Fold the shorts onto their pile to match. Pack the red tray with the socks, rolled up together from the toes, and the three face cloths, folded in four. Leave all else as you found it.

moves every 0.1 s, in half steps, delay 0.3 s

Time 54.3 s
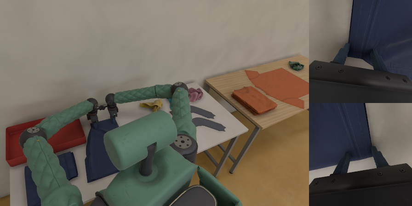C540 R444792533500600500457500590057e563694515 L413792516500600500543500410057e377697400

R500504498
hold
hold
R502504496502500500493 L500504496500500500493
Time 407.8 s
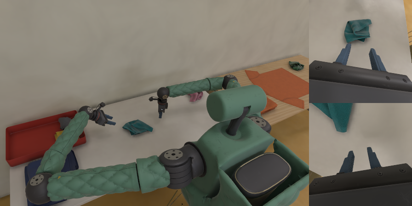C540 R536767528500600500501500600036e660696554 L454750491567564537549500413050e410702344

R465546447508464502500 L504498498
R471542457508464504500
R483536472508464504500
R489534480508466502500
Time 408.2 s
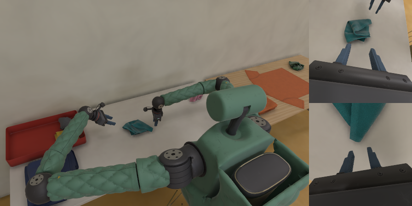C540 R527778515498600506475494597036e647700553 L454750491567564537549500413050e410701344

R494530490506478502500
R500528496
R502524500
R502522502e488512496
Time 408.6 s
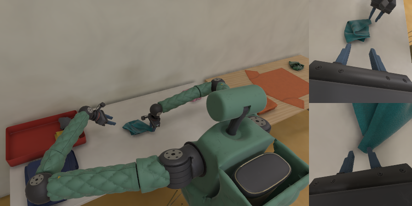C540 R523786510495599510453488587036e640704552 L455750491567564537549500413050e410701344

R500518504
R500514504500500500495
R500508504
R500502504500500500490
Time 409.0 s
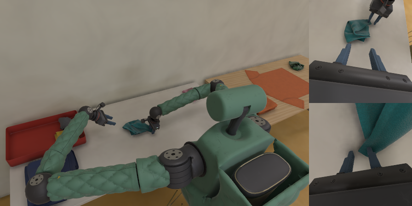C540 R522792510494599511452488587036e639706552 L454750491567564537549500413050e410701344

R500502504
R500502504500500500492
R500502506
R500502504498500500496
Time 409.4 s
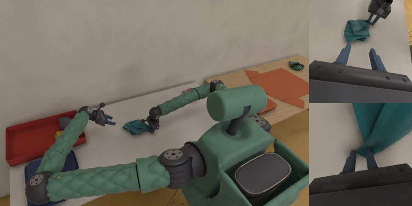C540 R522793511494599511452488587025e638707552 L454750491567564537549500413050e410701344

R500504506
R500504504500500500496
R500504506
R500504504500500500495
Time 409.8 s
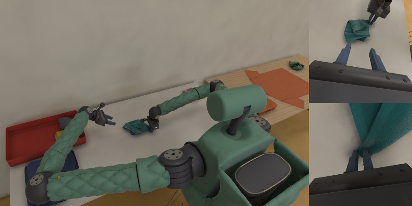C540 R521793512494599511451488587014e638707552 L454750491567564537549500413050e410701344

R500504506498502500495
R500504504
hold
R502504502
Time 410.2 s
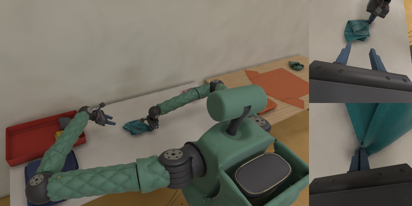C540 R520793513494599511451487586003e638707552 L454750491567564537549500413050e410701344

hold
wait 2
R498474504496500498500
R494442510492500496500
R492420512490500494500e488460506
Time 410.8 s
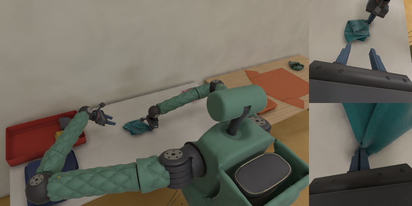C540 R520793514494599511452488587003e638707552 L454750491567564537549500413050e410701344

R494416510490500494500e486456506
R494418508490500494500
R494418508490500496500
R496416512494504498500
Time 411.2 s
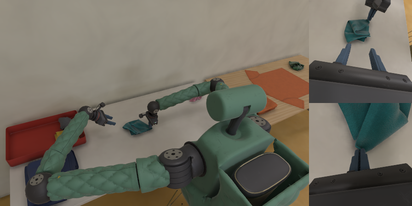C540 R519783516497600506452493587003e638702553 L454750491567564537549500413050e410701344

R498414514498508498500
R500414514500508498500e496460504
R500412516500508500500e494456500 Le498500514
R502410518500510500500e500460502
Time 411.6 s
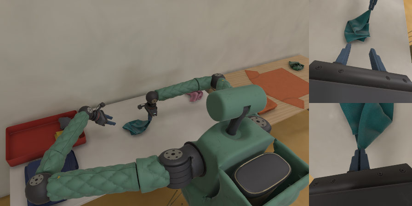C540 R517766518500600500452500588003e637693554 L454750491567564537549500413050e410701344

R505410520500510500500e500460502 Le500500514
R508416518500510500500e502464502
R506416518500510500500e500464500
R506420516500510500500e500470500
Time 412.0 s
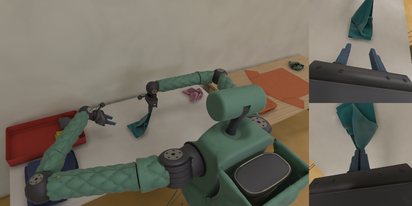C540 R516748521500600500458500591003e638684554 L454750491567564537549500413050e410700344

R508426514500510500500e496468498
R510430512500510500500
R510436510500510500500
R508436510500510500500
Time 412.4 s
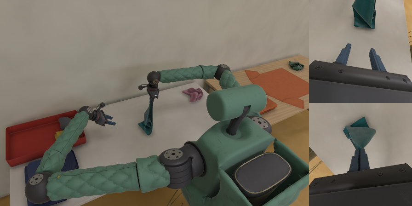C540 R517732525500600500465500594003e641676554 L454750491567564537549500413050e410700344

R508440508500510500500
R510444506500508500500
R510446508500508500500
R508448508500510500500e494478498
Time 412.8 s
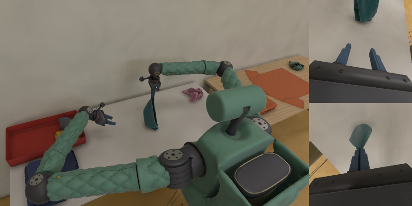C540 R518718528500600500472500596003e642669554 L454750491567564537549500413050e410701344

R508450506500510500500e494478498
R508452506500510500500e496480498
R510460506500510500500e496486498
R508472504
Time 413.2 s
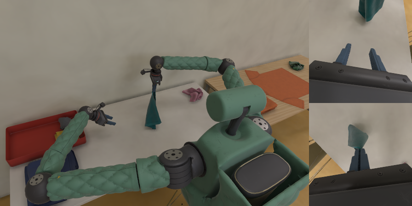C540 R520707530500600500478500598003e644663554 L454750491567564537549500413050e410701344

R504488500
hold
hold
hold
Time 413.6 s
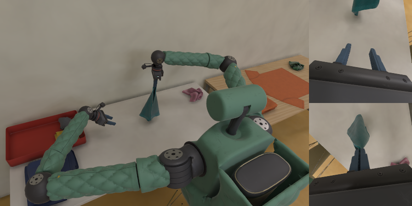C540 R521699531500600500484500599003e645659553 L454750491567564537549500413050e410701344

hold
hold
hold
hold
